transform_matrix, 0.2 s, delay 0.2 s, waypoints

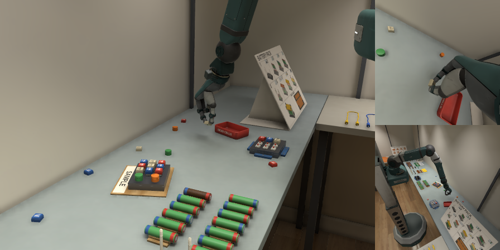R 553 -212 77, -21 12 -97, 87 -43 -24, 5, tips 15 33 124, 16 60 126, 7 44 71. Base. Camera 163 833 426, 39 -87 -31, -91 -41 1
matrix: 0.447 0.868 -0.214 0.553 0.894 -0.431 0.120 -0.212 0.012 -0.245 -0.970 0.077; gripper: 0.005; thumb: 0.015 0.033 0.124; index: 0.016 0.060 0.126; middle: 0.007 0.044 0.071
base: 0.000 0.000 0.000

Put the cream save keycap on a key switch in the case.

matrix: 0.803 0.552 -0.225 0.522 0.591 -0.691 0.415 -0.215 0.073 -0.467 -0.881 0.077; gripper: 0.000; thumb: 0.015 0.036 0.124; index: 0.016 0.057 0.125
base: 0.000 0.000 -0.001
